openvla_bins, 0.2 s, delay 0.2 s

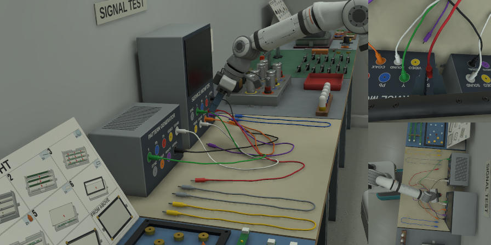R 95 -49 1612, -45 81 37, -17 33 -93, 11. Camera 631, -7 -94 -33

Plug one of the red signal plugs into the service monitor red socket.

136 119 164 130 139 132 1
